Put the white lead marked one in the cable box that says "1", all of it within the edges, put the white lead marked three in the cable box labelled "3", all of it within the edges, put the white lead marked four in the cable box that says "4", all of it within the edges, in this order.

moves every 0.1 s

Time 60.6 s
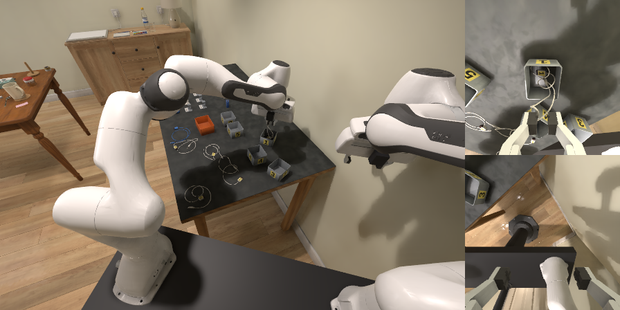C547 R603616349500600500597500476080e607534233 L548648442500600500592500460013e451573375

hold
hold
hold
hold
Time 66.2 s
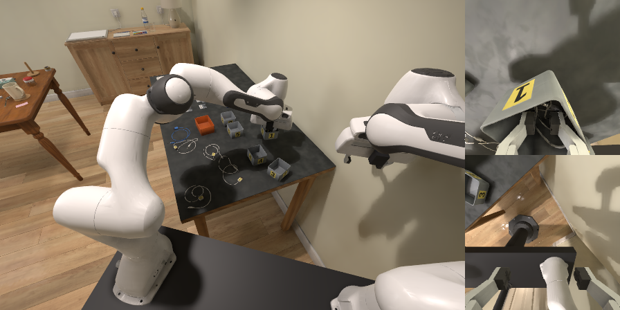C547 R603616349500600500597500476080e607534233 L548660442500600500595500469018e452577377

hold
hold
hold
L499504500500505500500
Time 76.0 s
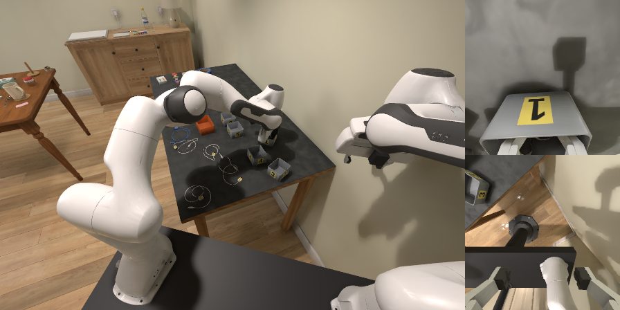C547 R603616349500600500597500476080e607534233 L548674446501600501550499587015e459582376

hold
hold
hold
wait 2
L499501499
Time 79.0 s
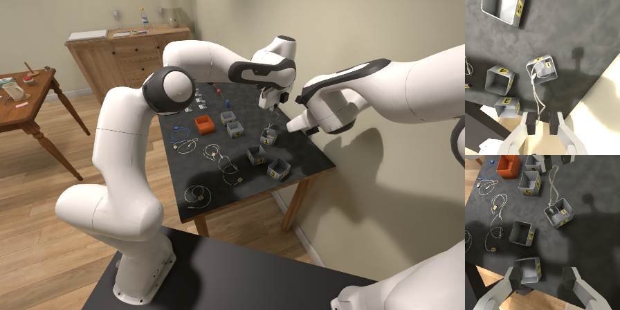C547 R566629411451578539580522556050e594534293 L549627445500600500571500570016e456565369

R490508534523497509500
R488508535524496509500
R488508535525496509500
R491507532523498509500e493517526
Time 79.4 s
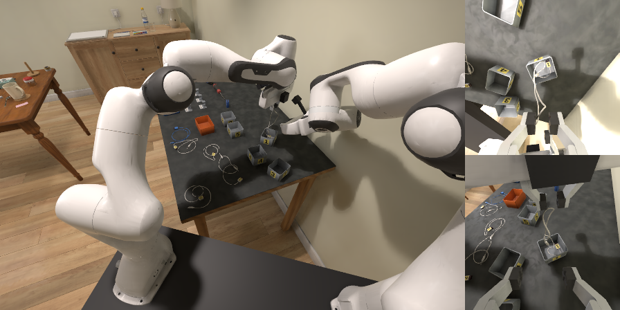C547 R560633426438553558573511567050e591540306 L549627444500600500571500570016e456565369

R493504525518499507500
R496501517513500505500 L499500500
R499500510508500503500
hold
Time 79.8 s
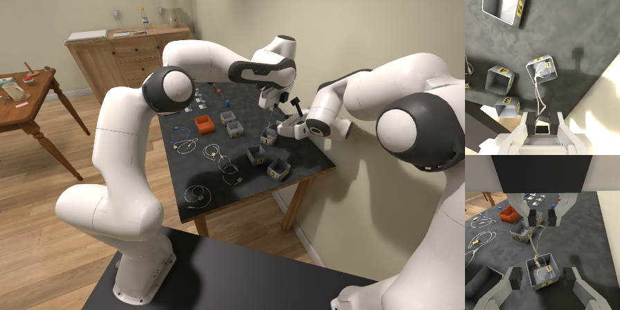C547 R558635435434533568572500570050e589545313 L549627444500600500571500570016e456565369

hold
hold
hold
hold
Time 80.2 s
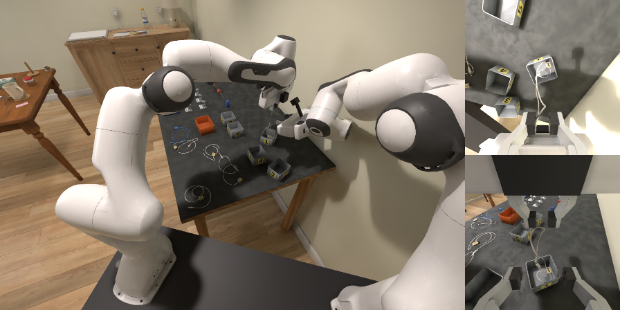C547 R558635436433531568571500570050e589545313 L549627445500600500571500570016e456565369

hold
hold
hold
hold
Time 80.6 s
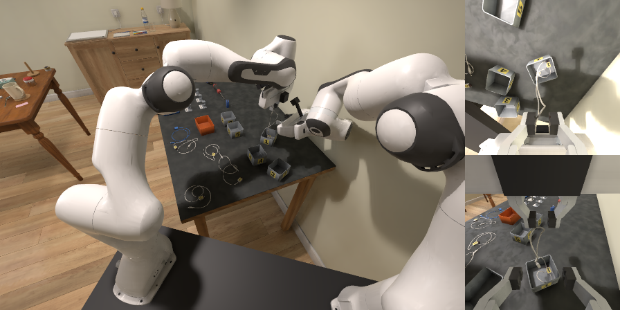C547 R558635436433531568571500570050e589545313 L549627445500600500571500570016e456565369

R497501502
R494503504
R489504506
R486504508
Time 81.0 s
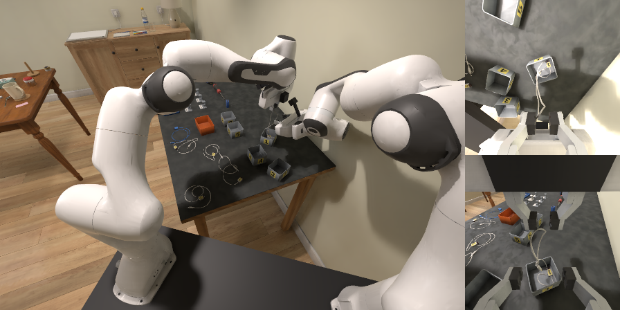C547 R555636437433531568571500570050e588547314 L549627445500600500571500570016e456565369

R487503507
R492503505
hold
hold
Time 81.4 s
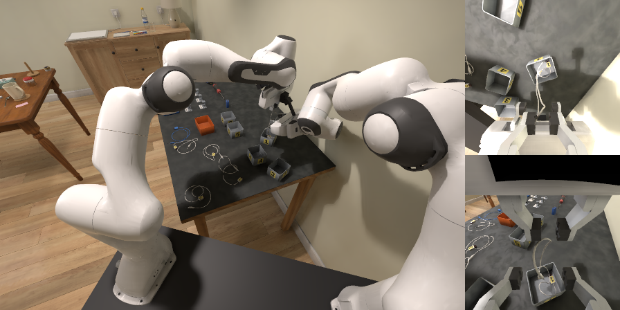C547 R551637440433531568571500570050e586549316 L549627444500600500571500570016e456565369

R500500500500500500460
R500500500500500500460
R500500500500500500460
hold
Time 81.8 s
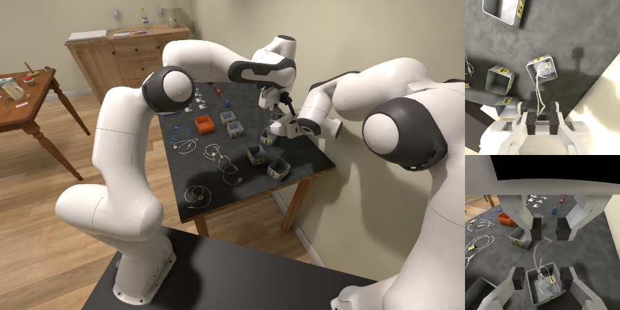C547 R551637440433531568571500570033e586549316 L549627445500600500571500570016e456565369

R500500500500500500467
hold
hold
hold
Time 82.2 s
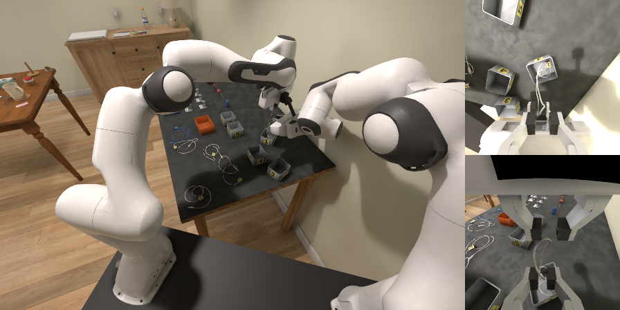C547 R551637440433531568571500570004e586549316 L549627444500600500571500570016e456565369

hold
hold
R500501501 L500500500500501500516
R501502503
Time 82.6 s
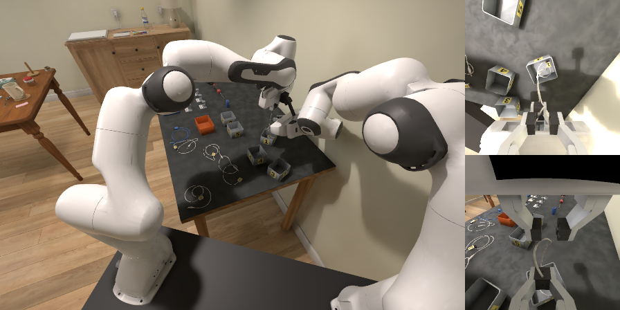C547 R551637440433531568571500570000e586549316 L549627444500600500572500570016e456565369

R502505505
R503506506
R502506507
R503506507
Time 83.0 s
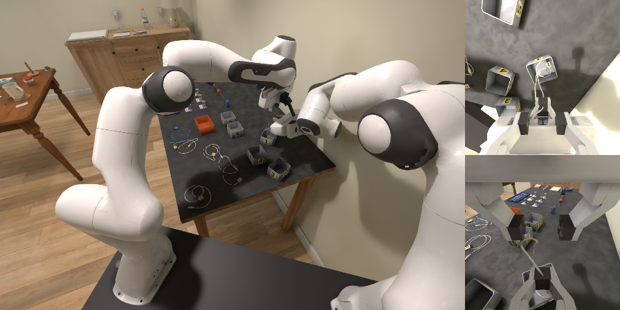C547 R552639443433531568571500570000e586551319 L549627444500600500572500570032e456565369

R504508507
R503507506
R501505505
R500503503
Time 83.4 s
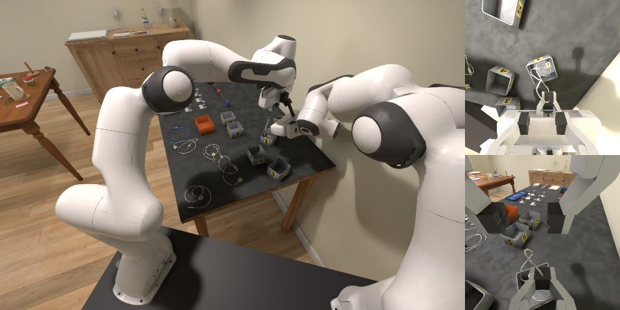C547 R553642445433531568571500570000e585554321 L549627445500600500572500570032e456565369

hold
hold
hold
hold
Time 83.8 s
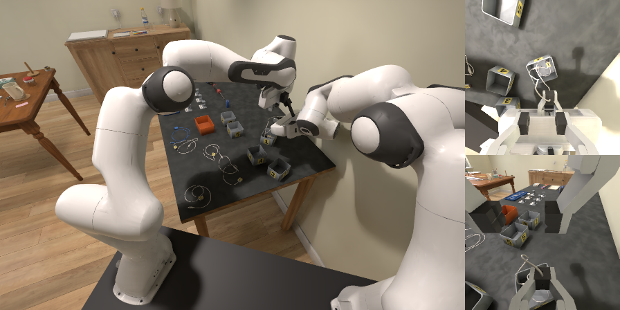C547 R553642445433531568571500570000e585554322 L549627444500600500572500570032e456565369

hold
hold
hold
hold
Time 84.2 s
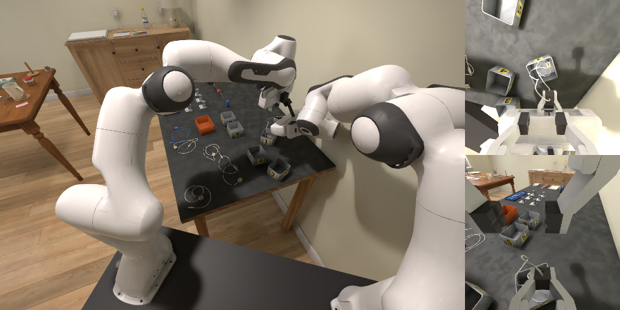C547 R553642445433531568571500570000e585554322 L549627445500600500572500570032e456565369

hold
hold
hold
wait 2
L495500497
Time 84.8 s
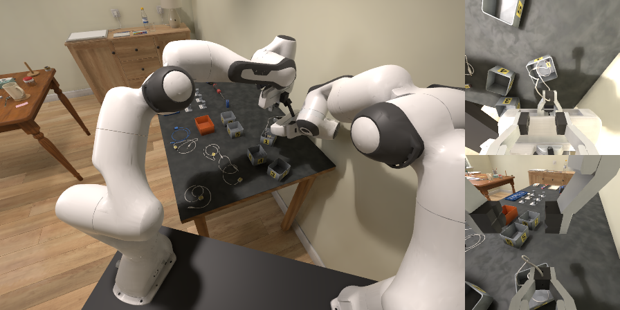C547 R553642445433531568571500570000e585554322 L549627445500600500572500570032e456565369

L489500492500502500500
L478499485500504500500
L469499478500505500494
L459499472500507500500
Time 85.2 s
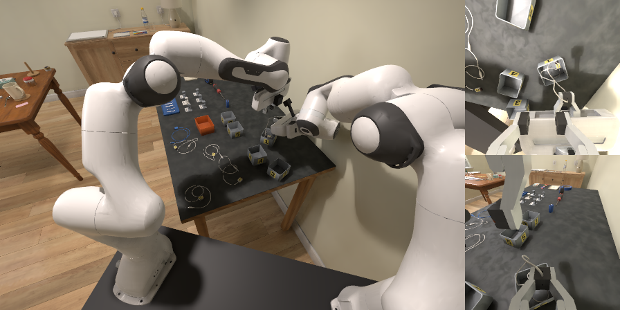C547 R553642445433531568571500570000e585554322 L542627440500600500574500567032e447556365

L454501467499508500500e461463471
L452506464499508500500
L453512463499508500500
L457520462499508500500
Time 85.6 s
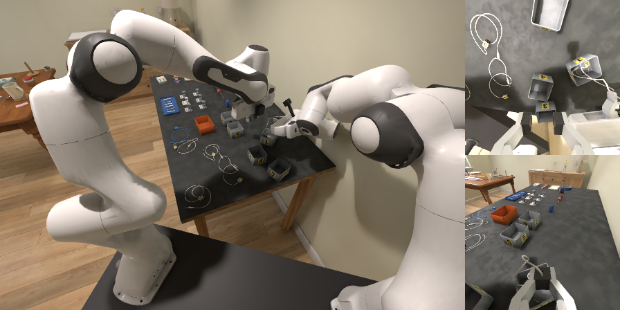C547 R553642445433531568571500570000e585554322 L520629423500600501583499556026e433540349

L460526463499508500500
R500498500496501501500 L464533464498507501500
R500496500491502501500 L467536465498507501500
R498492500483502501500 L469538466499507500500
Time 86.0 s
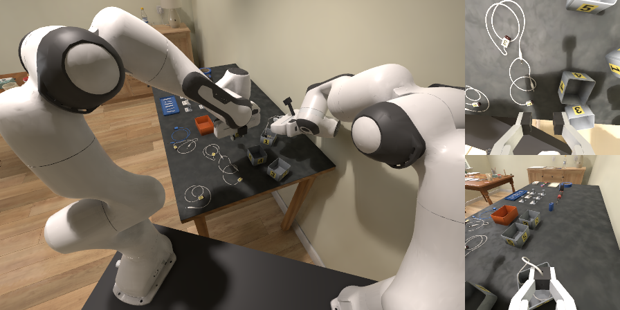C547 R553642445434533567572504569000e585554321 L506641409500600500588500547026e433532333

R496490499477503501500 L470537466500506500500
R496487500475506501500 L476531472500505501500
R497488500475507500500 L481525478500504501500
R497489500475507499500 L485519484
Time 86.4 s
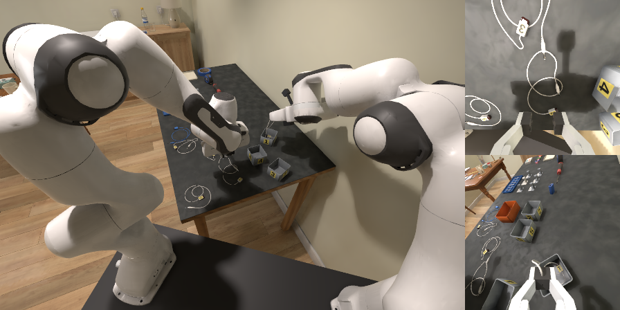C547 R552637445437556554576531557000e584552319 L493657395500600500592500538026e437531325

R497489499475509499500 L491512488500502500500
R497488500475511499500e488500496 L494508493
R497489499475513499500e486502496 L496504496
R497490499475516498500
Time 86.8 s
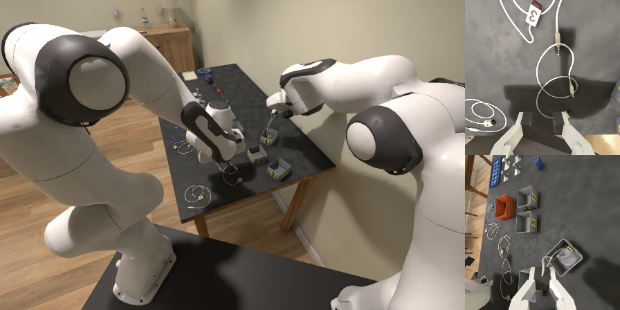C547 R550632445446575538584547528000e580551317 L490661391501600500593499537026e438530325

R497491499474519497500
R497492499475523496500
R497492499477527495500
R498493499478529494500
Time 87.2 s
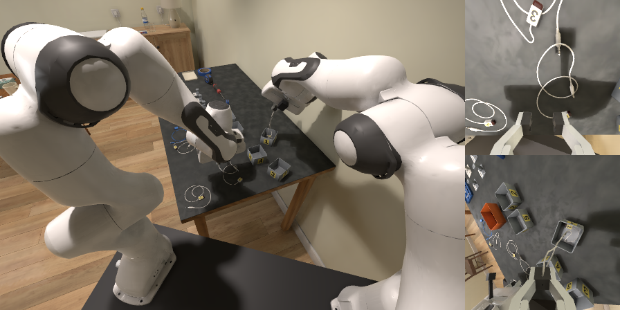C547 R549628444461589523588544479000e575554317 L490661391500600500593500537026e438530325

R498495500480531494500
R498495500483532493500
R497495500485533492500e485516506
R497495500486533491500e485519508
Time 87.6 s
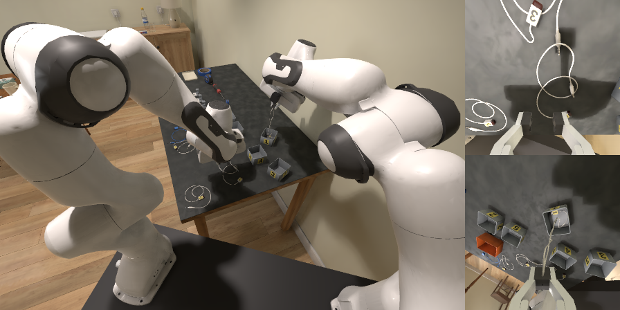C547 R548625444480597512567522429000e569560320 L490661391500600500593500537026e438530325

R497495499488532490500
R499495500491530490500
R498497500494523492500
R499499500496514495500
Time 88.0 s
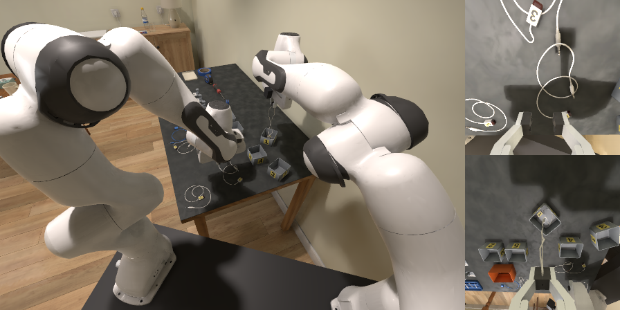C547 R547623444496600503534504406000e566568324 L490661391500600500593500537026e438530325

R500499500498507497500
hold
R499500500499500500500
hold
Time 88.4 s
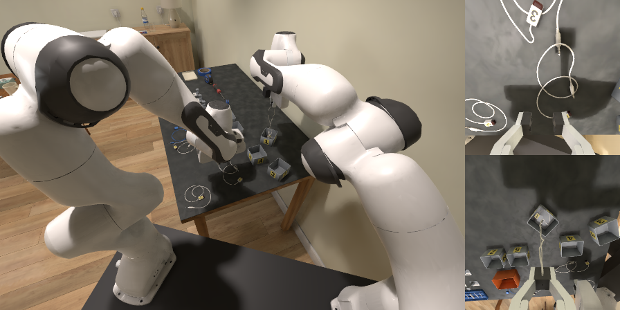C547 R547623444500600500525500403000e566570325 L490661391500600500593500537026e438530325

hold
R500500500
hold
hold
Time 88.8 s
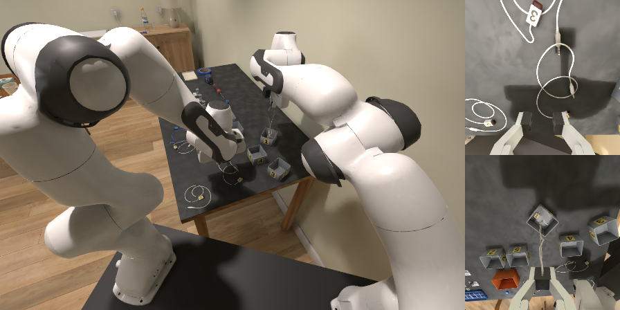C547 R547623444500600500525500403000e566570325 L490661391500600500593500537026e438530325

hold
hold
R500505500
R501512500500496500500
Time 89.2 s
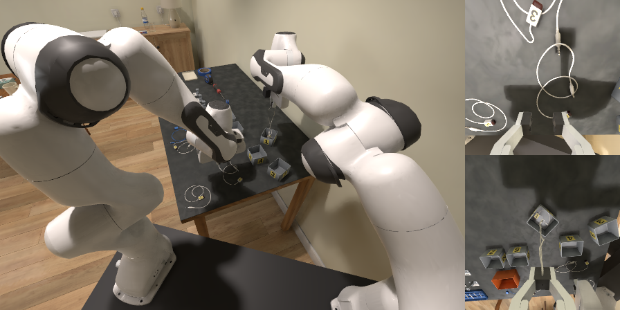C547 R547623444500600500525500403000e566570325 L490661391500600500593500537026e438530325

R502519501500481500500
R503523502500465500500
R503523501500455500500
R503522501500451500500
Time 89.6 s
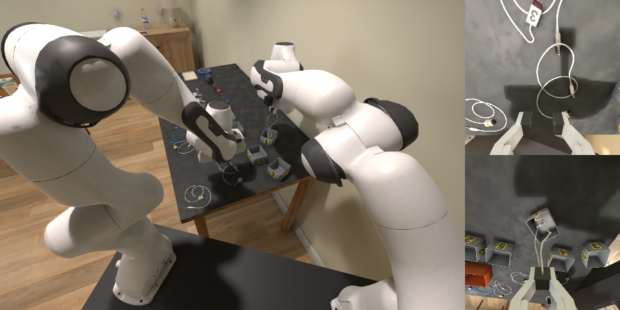C547 R548633444500600500567499425000e566571326 L490661391500600500593500537026e438530325

R502519501501451500500e501502502
R503519501500451500500e501502502
R500518500500451500500e503501502 L500500500
R501517500500451500500e504500502
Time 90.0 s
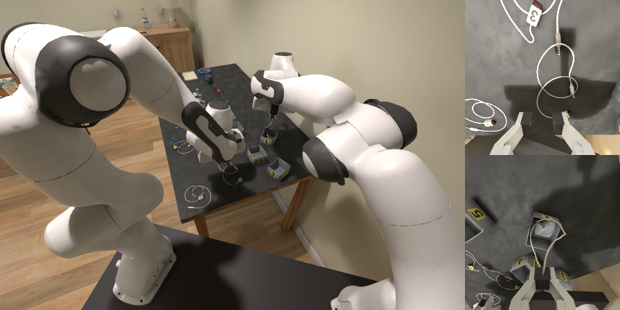C547 R549641445500600500600500493000e567572327 L490661391500600500593500537026e438530325

R500516500500451500500e504501503
R499516500500451500500e504501503
R500517500500451501500e505501503
R500517500500451501500
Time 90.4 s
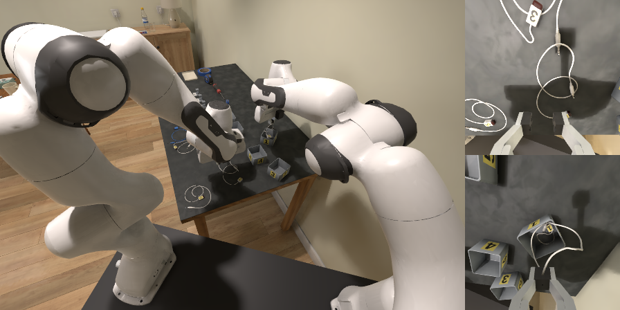C547 R549649445500600500576500565000e570572329 L490661391500600500593499537026e438530325

R500517500500451500500
R499516500501451500500
R499515499500451500500
R501513500500451501500
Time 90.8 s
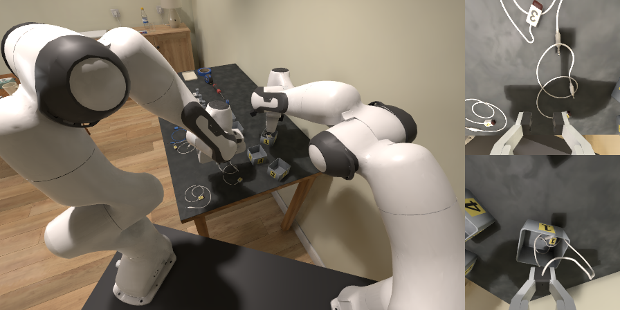C547 R549656445501600500509500600000e573574331 L490661391500600500593499537026e438530325

R501514500500452501500e505503504
R501514500500452500500
R498514500500451500500 L500500500
R501513501500451501500
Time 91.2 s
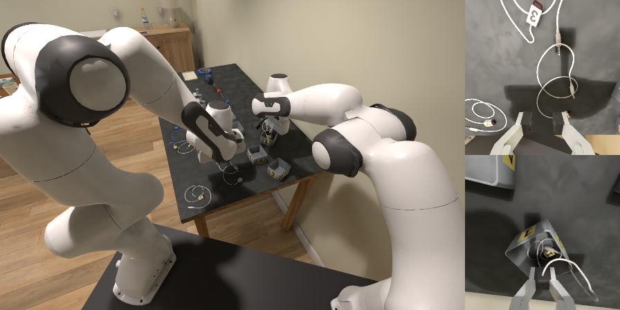C547 R549661445500600500445500583000e576575333 L490661391500600500593499537026e438530325

R501513501500451501500
R498512501500451500500
R498509503500451500500e505508505
R497507504500452500500e504508505
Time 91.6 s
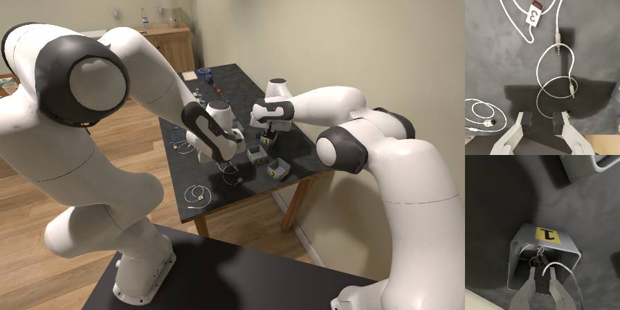C547 R548667445500600500401500511000e579578336 L490661391500600500593500537026e438530325

R498506504500457500500e505508505
R498507503500462501500
R501506499500471501500
R505507493500480500500
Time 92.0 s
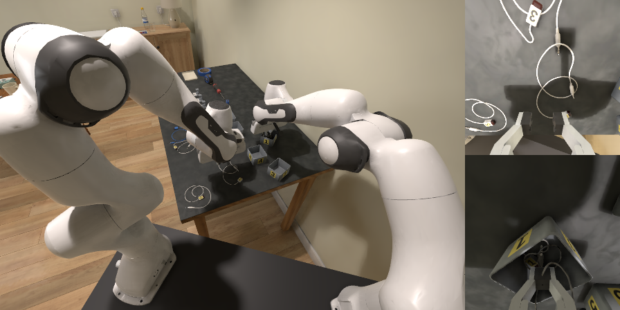C547 R548670446500600500411500454000e581581337 L490661391500600500593500537026e438530325

R506507491500489500500
R504507493500495500500
R502504497500498500500
R501502499
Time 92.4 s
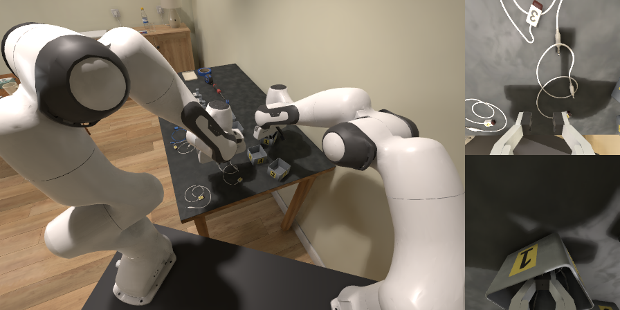C547 R550673443500600500418500443000e583578337 L490661391500600500593500537026e438530325

hold
hold
hold
R500500500500500500519
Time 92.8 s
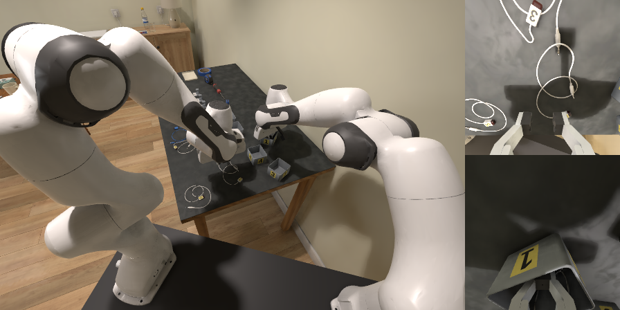C547 R550673443500600500418500443000e583578337 L490661391500600500593500537026e438530325

hold
hold
hold
hold
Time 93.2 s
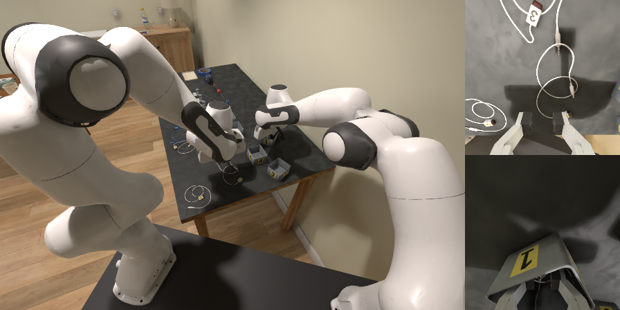C547 R550673443500600500418500443019e583578337 L490661391500600500593500537026e438530325

hold
hold
R500500500500504500500
R500499500500509500500
R500498500500517500500
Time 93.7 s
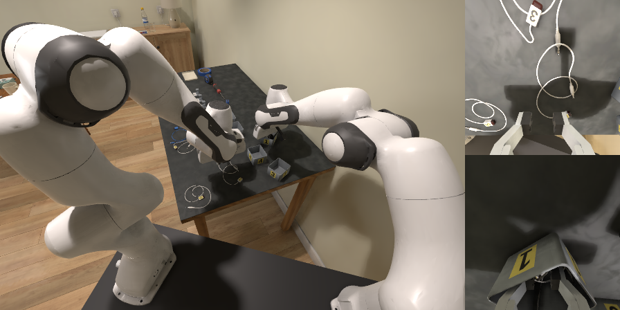C547 R550672443500600500412500452019e583578337 L490661391500600500593500537026e438530325

R500497500500527500500
R499496500500536500500
R499494500500541500500
R500479500500539500500e491490493
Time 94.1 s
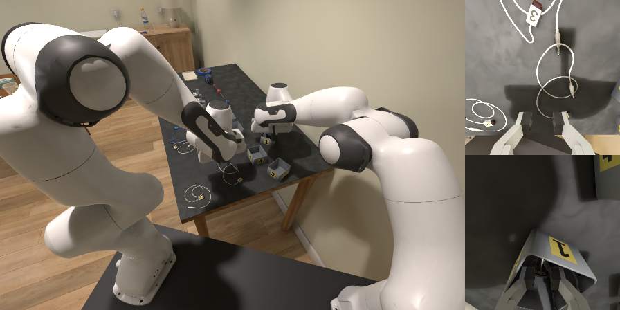C547 R550670443500600500400500507019e580577335 L490661391500600500593500537026e438530325

R500461500500533500500
R499453500501524500500
R500459500500516500500
R501471500499509500500
